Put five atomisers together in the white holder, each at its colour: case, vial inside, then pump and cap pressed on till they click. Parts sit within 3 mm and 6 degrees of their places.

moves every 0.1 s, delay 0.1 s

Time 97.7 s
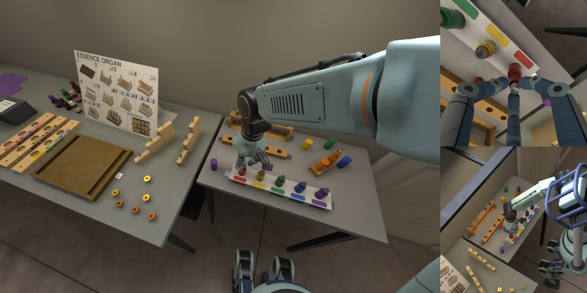C554 R521621323500600500400500510022t500481646i516510646m483510646e549512256

R500499500
R500491500t500499501
R500483502m499500500
R502483508
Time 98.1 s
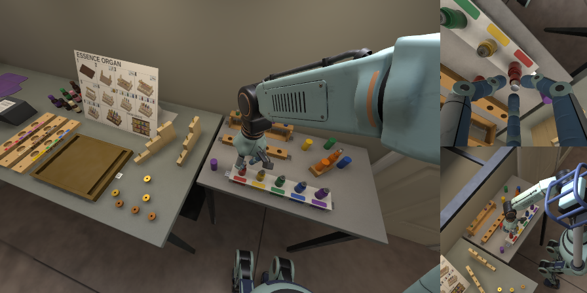C554 R521617323500600500400500510025t500479647i518510646m483510646e550511254

R503488518
R505493532
R508495543
R509497550
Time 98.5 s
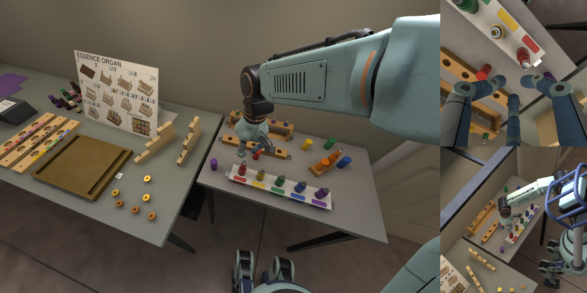C554 R523613336500600499400500510025t500479647i518510646m482510646e548515262

R509498552
R509499554
R509501553
R510502553
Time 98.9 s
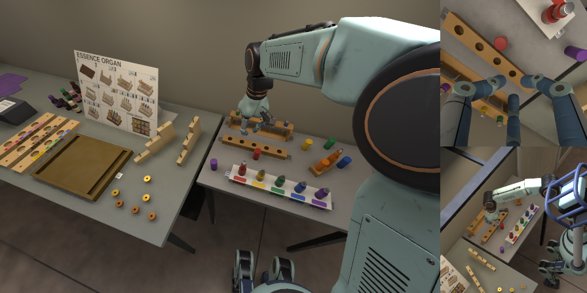C554 R527613359500600499400500510025t500479647i518510646m482510646e546525279

R510503553
R509505552
R507506547
R506508536
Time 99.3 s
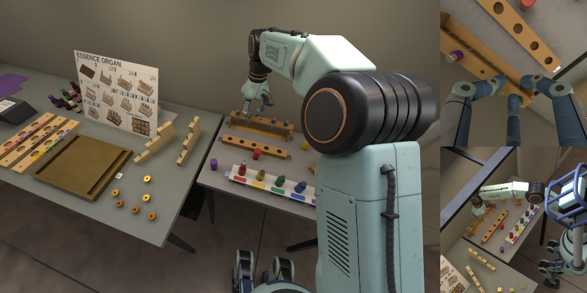C554 R531614381500600499400500510025t500479647i518510646m482510646e545543297

R504508523
R502505511
hold
hold
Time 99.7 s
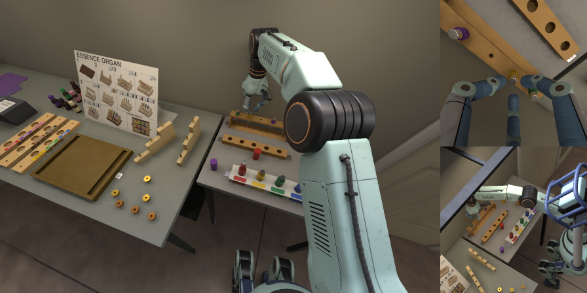C554 R532617387500600499400500510025t500479647i518510646m482510646e544551302

hold
hold
R500505501
R500511501
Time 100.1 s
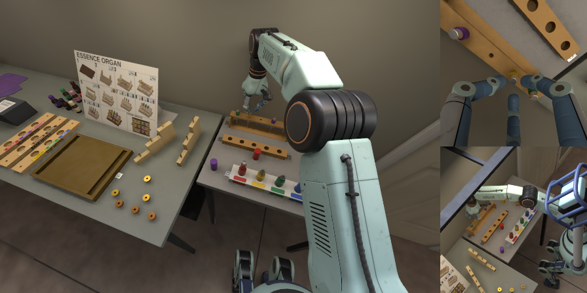C554 R532617387500600500400500510025t500479647i518510646m482510646e544551302

R500513501
R500511500
R500509500
R500505500
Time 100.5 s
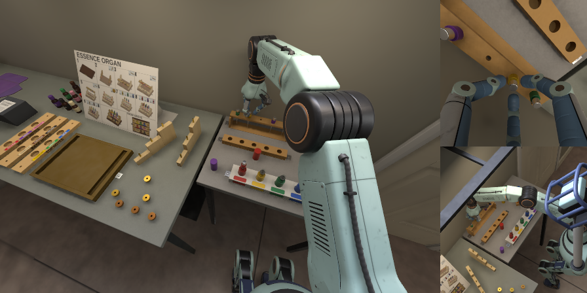C554 R532622387500600500400500510025t500479647i518510646m482510646e544552302

hold
hold
Rt500506499i496498500m505497500
Ri492495500m509495500
Rt500505500i494497500m506497500
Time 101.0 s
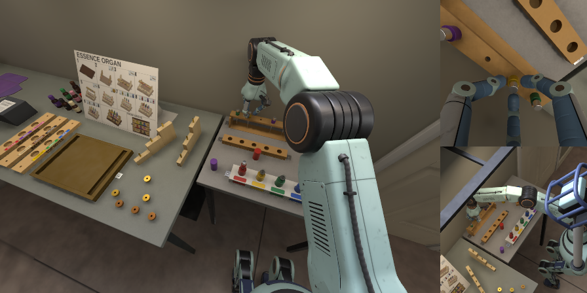C554 R532623387500600500400500510021t500482647i516509646m483509647e544552302

Rt500504500i496498500m505497500
Rt500504500i497498500m503498500
Rt500500499i499500499m502499499
Rt500504498i493496496m507496496
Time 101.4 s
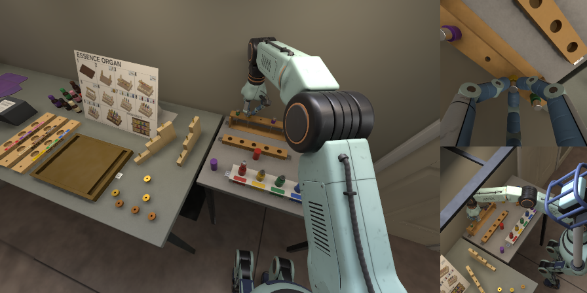C554 R532623387500600500400500510011t500486647i512506647m489506647e544552302

Rt500509495i487493492m513493492
R500499500t500512494i484491490m516491490
R500490500i485492491
R500478500m514492491
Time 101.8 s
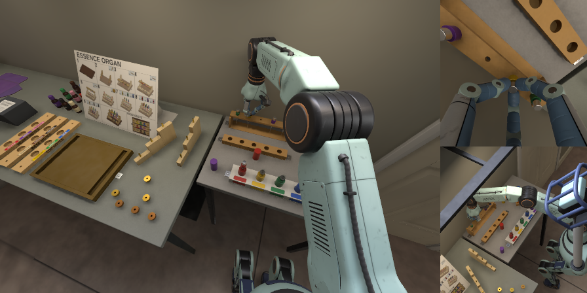C554 R532622387500600500400500510007t500487646i510505645m490505646e544551302

R500467500
R500461500
R500467498
R500476495
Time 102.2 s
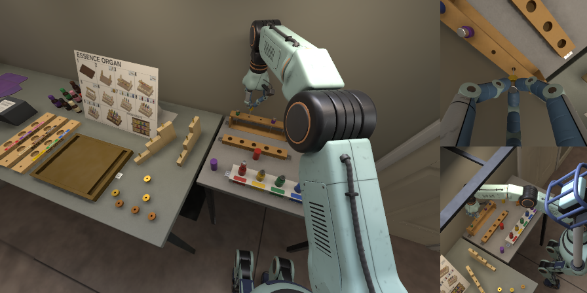C554 R532608387500600500400500510007t500487646i510505645m490505646e544551301

R501483483
R502487470
R503488457
R503490449
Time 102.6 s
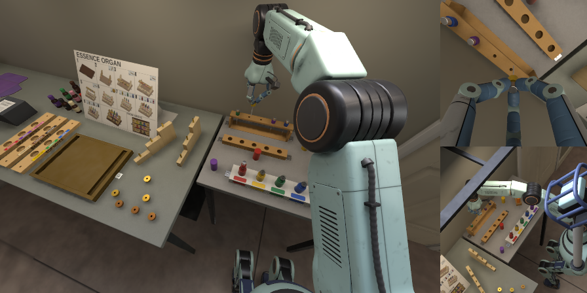C554 R532601378500600500400500510007t500487646i510505645m490505646e546535290

R503491446
R503492445
R503494446
R503495446
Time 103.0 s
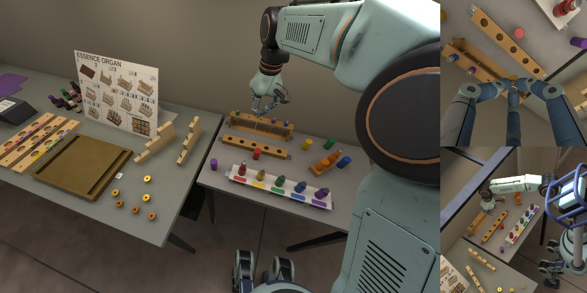C554 R534597355500600501400500510007t500487646i510505645m490505646e550518268

R503495446
R503496446
R503498449
R503500452
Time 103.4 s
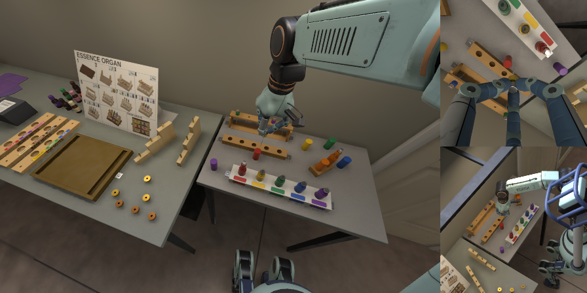C554 R536596332500600501400500510007t500487646i510505645m490505646e554509247

R503503464
R502505478i486492491m513491491
R501504489
hold
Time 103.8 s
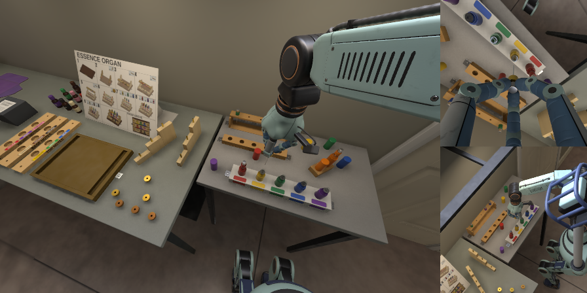C554 R537597318500600500400500510007t500487646i510505645m490505646e556507237

hold
hold
R499506501
R499511501
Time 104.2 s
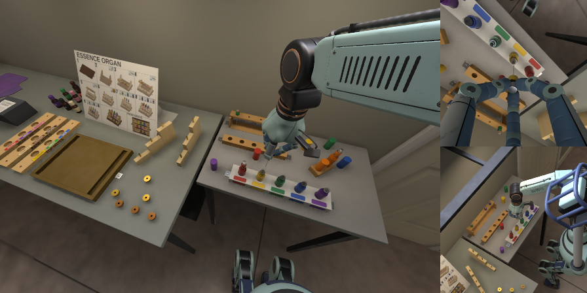C554 R537597318500600500400500510007t500487646i510505645m490505646e555507238

R499515501
R499517501501500500500
R500522500
R500527500
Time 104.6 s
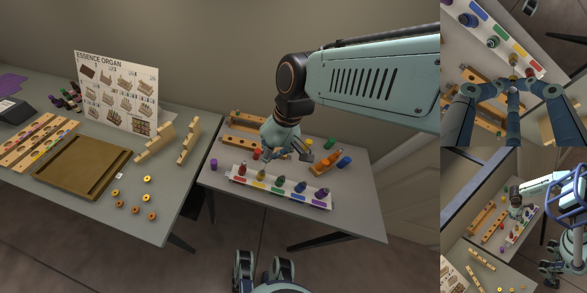C554 R536604318500600500400500510007t500487646i510505645m490505646e555508241

R500531500i487492492
R500533500
R500530500
R500526500
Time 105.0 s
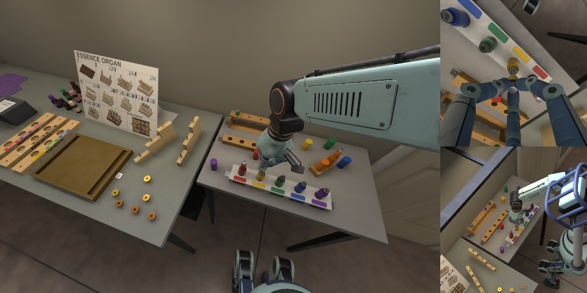C554 R536617318500600501400500510007t500487645i510505645m490505645e554509247

R500520500
R500514500
R500510499i486492492m514492492
hold
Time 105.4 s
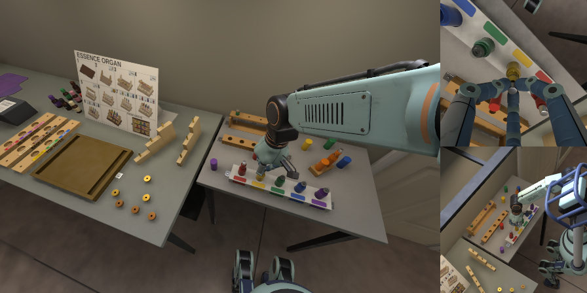C554 R536622319500600501400500510007t500487645i510505644m490505645e553510249

R500505500
R500500500
R500497500
R500495499
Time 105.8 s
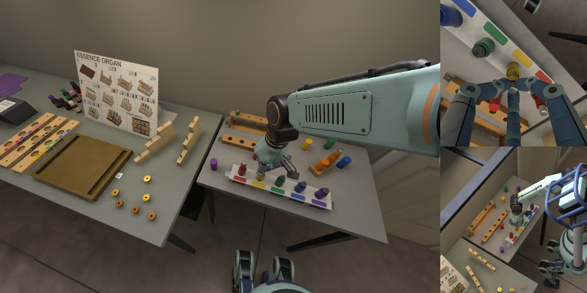C554 R536621318500600501400500510007t500487645i510505645m490505645e553509248

hold
R500498500
hold
hold
R500501500
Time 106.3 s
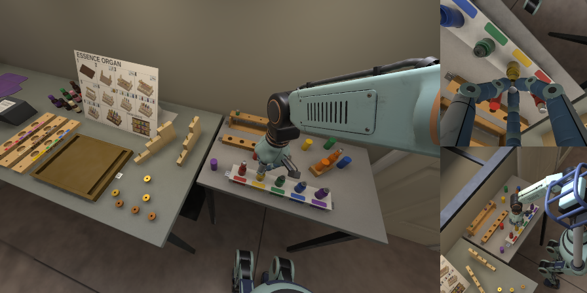C554 R536620318500600501400500510007t500487645i510505645m490505646e553509248

R500502500t500508496i489494494m511494493
R500502500t500503499i496498498m504498498
Rt500499500i501500500m499501500
Rt500497500i503502500m497502500
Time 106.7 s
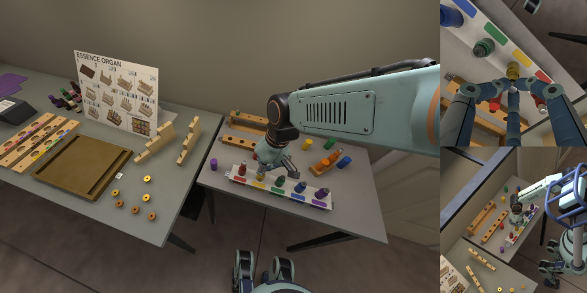C554 R536621318500600501400500510009t500486646i511506646m490506646e553509248

Rt500495500i504502500m496502500
Rt500493500i506504500m493504500
Rt500496501
Ri504503501
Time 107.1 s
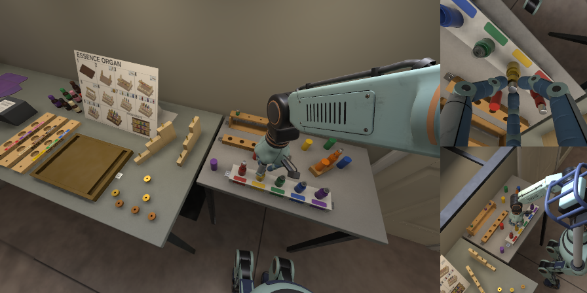C554 R536621318500600501400500510022t500479646i516509646m484509646e553509248

R500499500m498501501
R500491500
R499484502
R498484509
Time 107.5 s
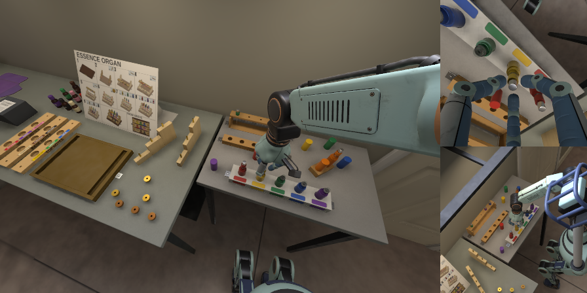C554 R536617318500600501400500510025t500480647i518510646m482510647e554509246

R496488518
R493493531
R491495542
R489497549
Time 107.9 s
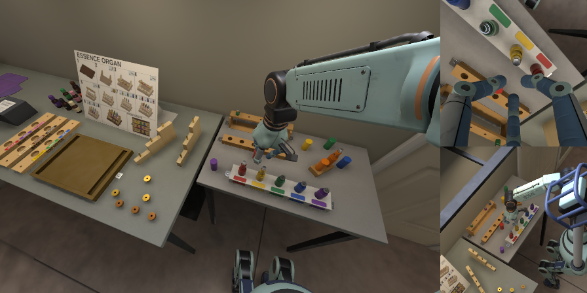C554 R533613331500600500400500510025t500480647i518510646m482510647e552512255

R488498552500500500500
R488499552
R489500552
R489501551
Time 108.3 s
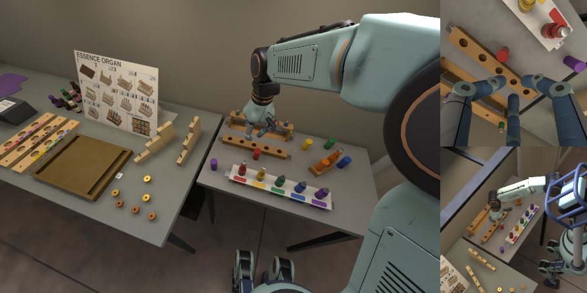C554 R528612353500600499400500510025t500480647i518510646m482510647e547521274

R488502552
R488502552
R488503552
R489504550
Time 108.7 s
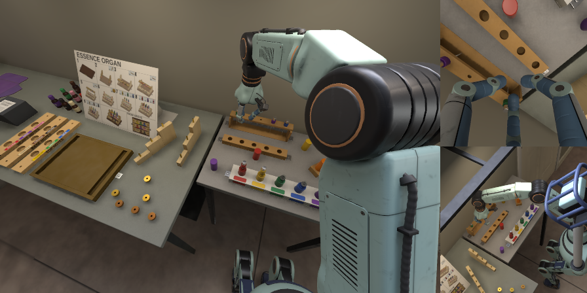C554 R523613375500600499400500510025t500480647i518510646m482510647e542538292

R490506547
R492507535
R495508522
R497504510
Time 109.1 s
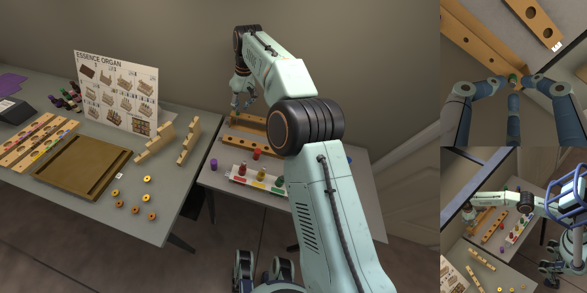C554 R519616390500600500400500509025t500480647i518510646m482510647e538561306

R499501503
hold
hold
R500505501
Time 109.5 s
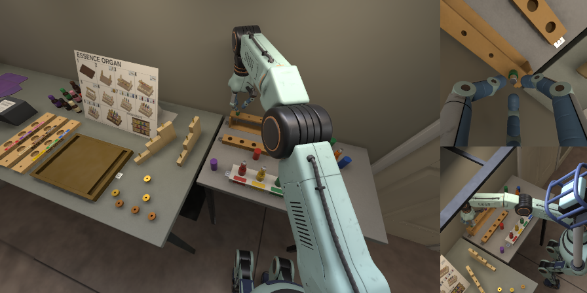C554 R519617391500600500400500510025t500480647i518510646m482510647e537563307

R500511501
R501514501
R501512500
R500509500
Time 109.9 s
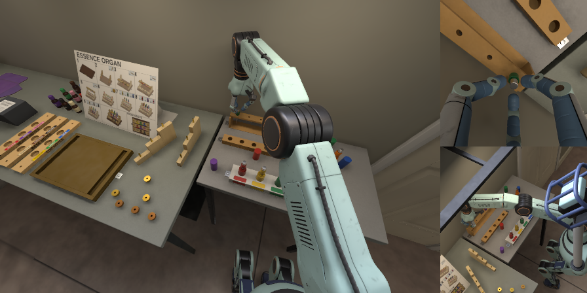C554 R519622392500600500400500510025t500480647i518510646m482510647e537563307

R500505500
R500502500
hold
R500500500499500500500
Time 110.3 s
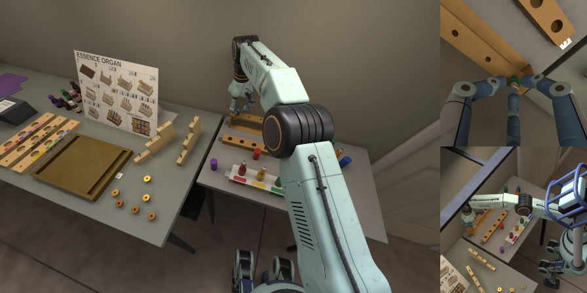C554 R519623392500600500400500510025t500480647i518510646m482510647e538562307

Rt500505500i495497500m505497500
Ri492495500
Rt500505500i496498500m505497500
Rt500505500i495497500m505497500
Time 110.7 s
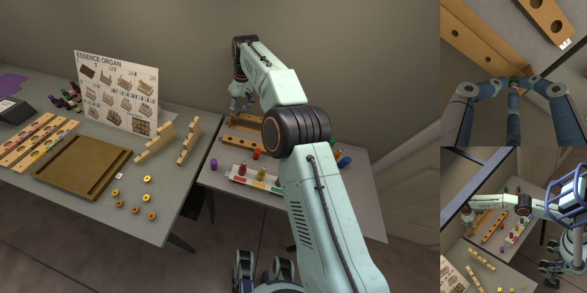C554 R519623392500600499400500510015t500484647i512507647m486508647e537564307

Rt500503500i499499500m503499500
Rt500504498i494497497m506497497
Rt500508495i488493493m511494493
Rt500512493i483490489m516490489
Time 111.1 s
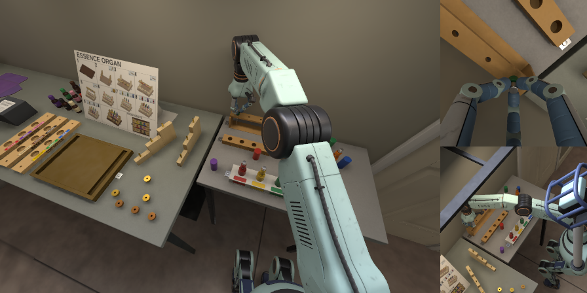C554 R519623392500600499400500510009t500487646i511506646m489506646e537564307

R500498500i484491490
R500489500m515492491
R500479500i485492491
R500476500
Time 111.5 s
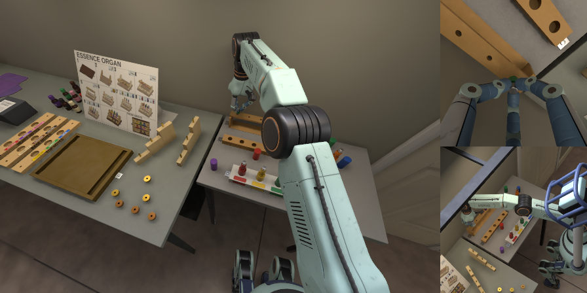C554 R519618392500600499400500510007t500488645i510505646m489506646e537564307

R500478500
R499481500e495533509
R500487499e495534509
Re498518504
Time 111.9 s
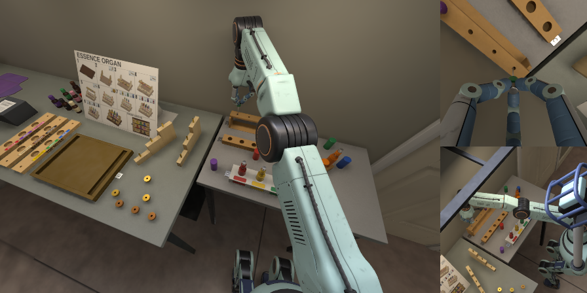C554 R519610391500600500400500509007t500488645i510505646m489506646e535575311

Re500504500
Re500500499
Re500500499
Re500500499
Re500501499
hold
R500498500
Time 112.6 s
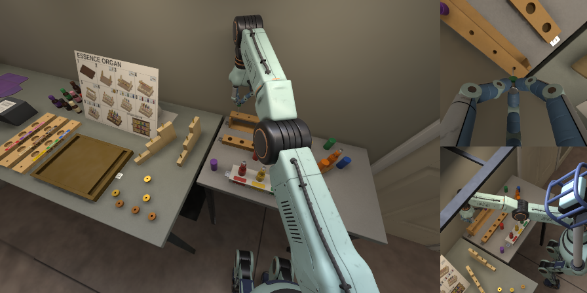C554 R519611391500600499400500509007t500488645i510505646m489506646e535577311

R500494500
R500490501502500501500e504468490
R500488498504500501500e508444480
R503488491
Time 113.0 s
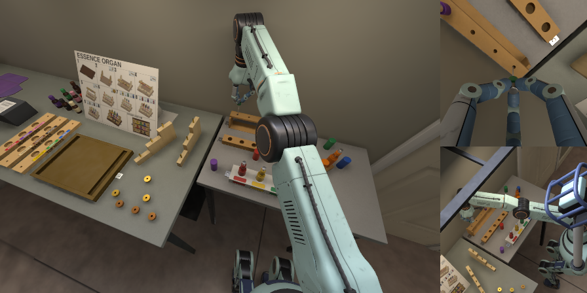C554 R519608391499600501400499509007t500488645i510505646m489506646e537562306

R505488485
R509489478
R514489467m514491492
R519490456
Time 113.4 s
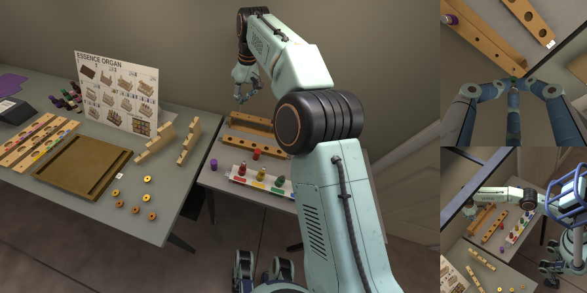C554 R522603383499600503400499510007t500488645i510505646m489506646e542541294

R520492452499500500500
R520493452498500500500
R520494451
R520495451498500500500
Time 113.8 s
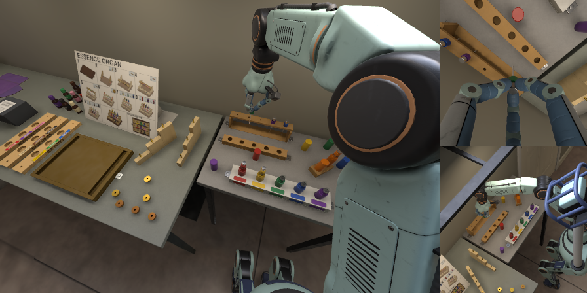C554 R531599364498600503400498510007t500488645i510505646m489505646e548522275

R520495450
R520495451498500499500
R520495452498500499500
R520496452
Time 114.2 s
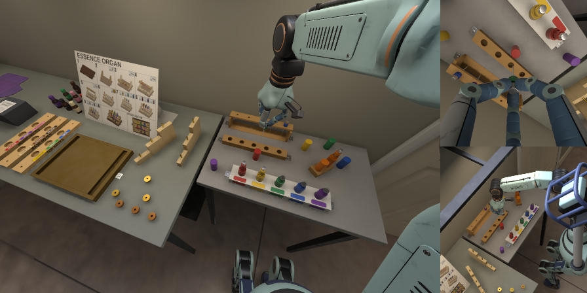C554 R540597342499600502400499510007t500488645i510505646m489505646e553512256

R520497451498500500500
R520499453
R519500455m516491490
R515502464
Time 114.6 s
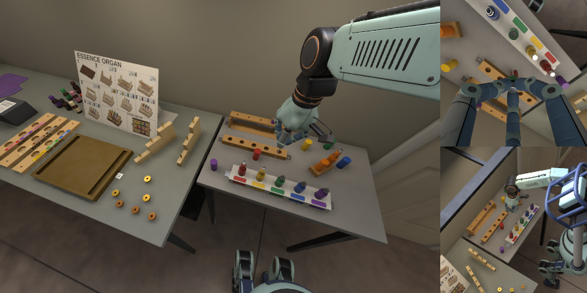C554 R549597322498600501401498510007t500488645i509504645m489506646e555507236

R509504476
R505505488
R502502496
Ri485494492
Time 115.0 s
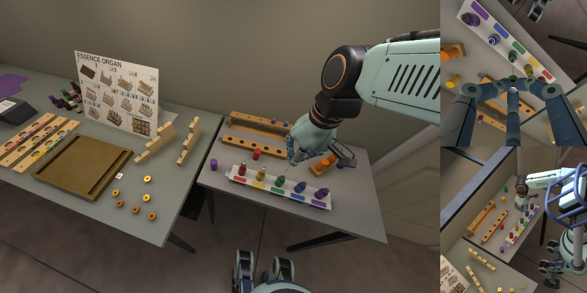C554 R552598313498600501401498510007t500488645i509504645m489506646e555506231

hold
hold
R500504501499500500500
R501509500
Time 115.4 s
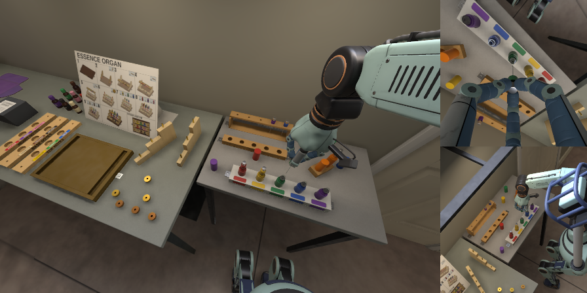C554 R553598313499600500401499510007t500488645i509504646m489506646e555506231

R501513500
R500515500
R500521500
R500525500
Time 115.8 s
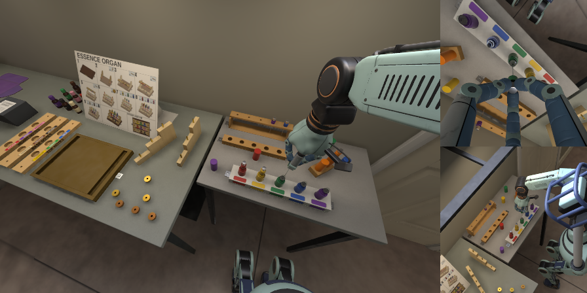C554 R553604313499600499401499510007t500488645i509504646m489506646e555506235

R500530499
R500534499
R500531500
R500527499
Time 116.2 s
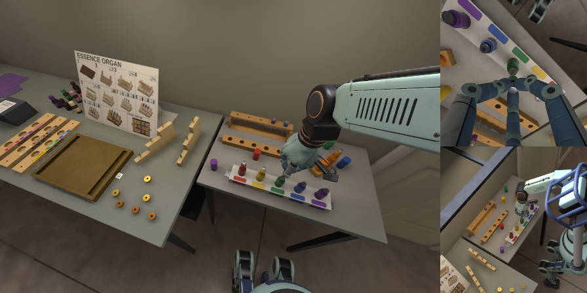C554 R553617313499600499401499510007t500488645i509504645m489506646e555508241

R500522499
R500515499
R500511500i486492491m516492491
R500512500
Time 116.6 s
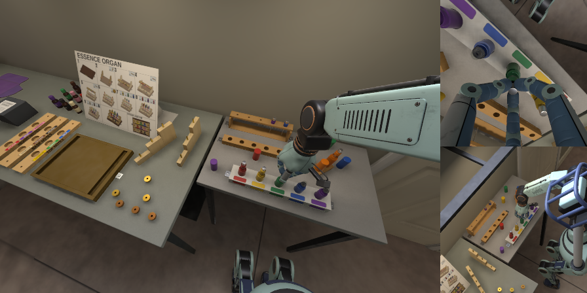C554 R553622313499600500401499510007t500489645i509504645m489506646e555508244

R500508500
R499502500
R499498500
R500496500
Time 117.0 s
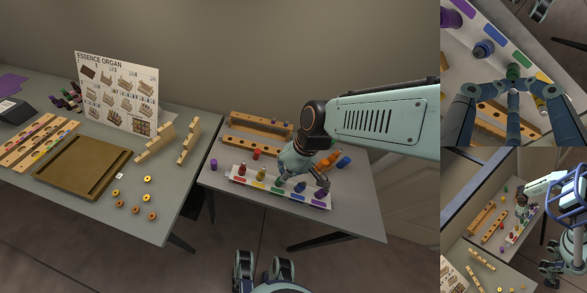C554 R553622313499600500401499510007t500488645i509504645m489506646e555508243

R500496500
hold
hold
R500501500
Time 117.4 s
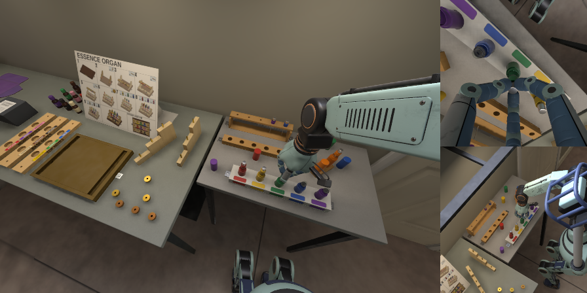C554 R553621312499600499401499510007t500488645i510504645m489506646e555508242

R500502500t500508496i488495494m512493493
R500502500t500503499i496498498m504498498
Rt500499500i501500500m499501500
Rt500497500i503501500m497502500
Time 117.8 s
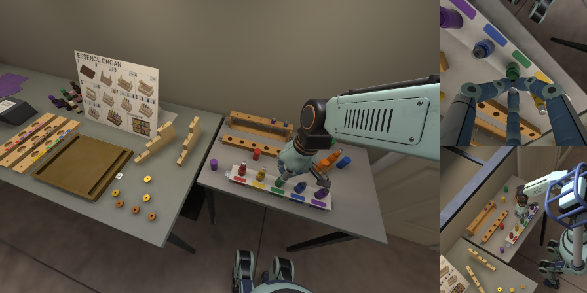C554 R553621312499600499401499510009t500487645i510505646m488507646e555508243

Rt500495500i504502500m496502500
Rt500493500i507505500m494503500
Rt500495501i506505501m496503500
Rt500497501
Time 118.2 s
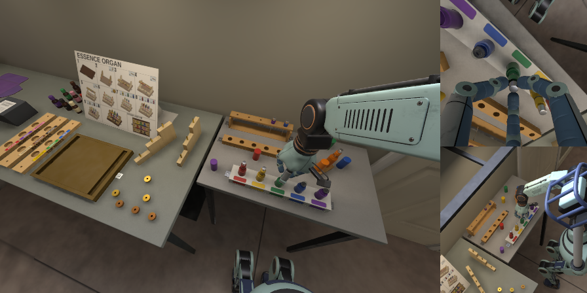C554 R553621312499600499401499510022t500481646i516508646m483509646e555508243

R500499500
R500491500t500499500
R500483502t500499500
R502483508
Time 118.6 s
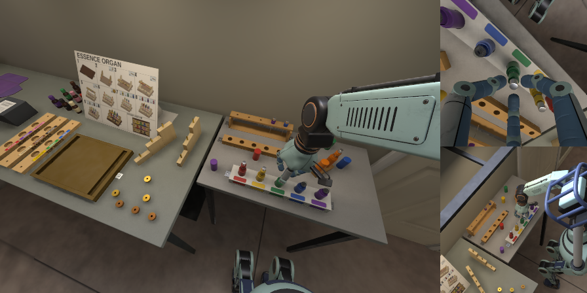C554 R553618313499600500401499510025t500479646i518510646m482510646e555507241

R505488518
R509492532
R513494543
R515496549500500499500
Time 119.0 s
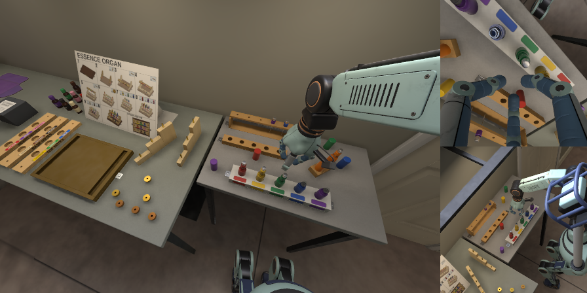C554 R556613325499600499401499510025t500479646i518510646m482510646e556510250

R515498552
R514499553
R515501552
R515502552
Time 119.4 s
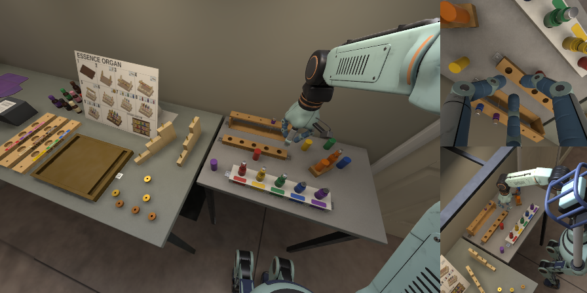C554 R562613348499600499401499510025t500479646i518510646m482510646e558518268

R515503551
R514506550
R512508545
R509510534
